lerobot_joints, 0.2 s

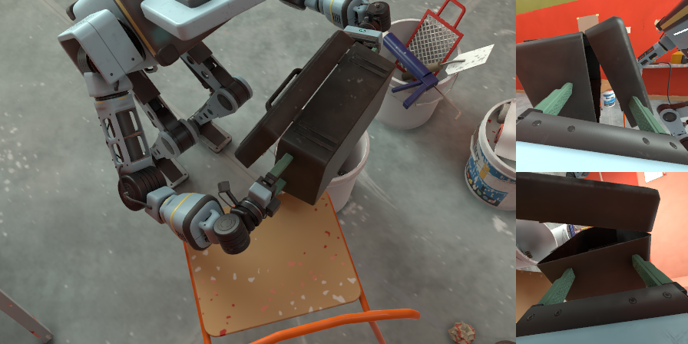R joints 86 21 -16 78 114 -91 29, 608 -118 732, -17 98 -9, 6 10 99, 105. L joints 38 36 17 109 -51 79 -88, 469 281 688, 22 -97 8, -93 -23 -28, 103. Torso joints 132. Camera 1070 -650 1975, -35 34 -87, 71 71 -1
{"right_j1.pos": 85.6, "right_j2.pos": 21.4, "right_j3.pos": -16.3, "right_j4.pos": 78.2, "right_j5.pos": 113.8, "right_j6.pos": -90.5, "right_j7.pos": 28.8, "right_grip.pos": 95, "left_j1.pos": 37.6, "left_j2.pos": 35.5, "left_j3.pos": 16.9, "left_j4.pos": 108.7, "left_j5.pos": -50.8, "left_j6.pos": 78.6, "left_j7.pos": -87.9, "left_grip.pos": 94, "t1.pos": 132.4}

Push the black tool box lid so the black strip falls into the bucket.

{"right_j1.pos": 84.9, "right_j2.pos": 20.0, "right_j3.pos": -17.6, "right_j4.pos": 79.2, "right_j5.pos": 114.2, "right_j6.pos": -88.3, "right_j7.pos": 34.4, "right_grip.pos": 95, "left_j1.pos": 38.8, "left_j2.pos": 37.0, "left_j3.pos": 14.3, "left_j4.pos": 110.9, "left_j5.pos": -50.3, "left_j6.pos": 75.0, "left_j7.pos": -80.0, "left_grip.pos": 95, "t1.pos": 132.7}
